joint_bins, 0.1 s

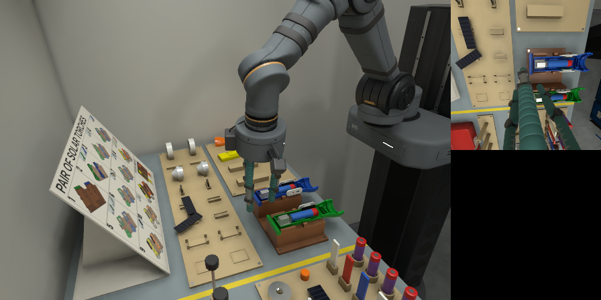R joints -34 22 29 102 -25 60 51, 548 127 894, -1 -13 -99, -76 -65 9, 54. Torso joints 703. Base. Camera 768 640 1324, -25 -84 -48, -95 31 -6

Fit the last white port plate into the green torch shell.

128 122 125 132 124 130 109 97 128 128 128 128
